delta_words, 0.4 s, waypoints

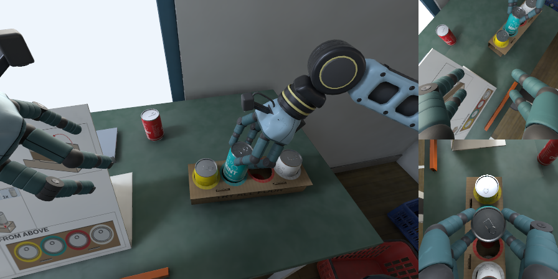R 73 344 274, -50 86 -5, -12 -1 99, 36, tips 19 -25 130, 19 27 131, -19 25 131, -19 -25 131. L -173 213 166, 34 87 37, 73 0 -68, 70, tips 19 42 131, 19 -44 131, -19 -44 131, -19 43 131. Base. Head -12 48. Camera 472, 0 74 67, 100 0 0

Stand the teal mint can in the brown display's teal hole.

R left 3 down 15 tipright 3 close 15t500519493i500467486m500469487r500531487 L right 0 tipaway 0t500500500i500500500m500500500r500500500 E500500
